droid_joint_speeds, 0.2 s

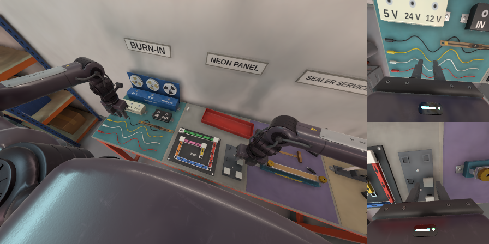R joints 90 48 -115 117 -67 -12 -24, 375 -184 873, 0 0 -100, 3 -100 0, 42. L joints 106 88 -120 101 -76 -2 -76, 375 478 923, 0 0 -100, 3 -100 0, 26. Torso joints 777. Base. Camera 120 25 1474, 51 19 -84, 35 -94 0

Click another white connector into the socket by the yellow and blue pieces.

[-0.05, 0.01, -0.02, -0.04, 0.05, -0.04, -0.06, 0.62, 0.00, 0.01, 0.00, 0.01, 0.00, 0.00, 0.00, 0.76, 0.000, 0.000, 0.000, 0.00]
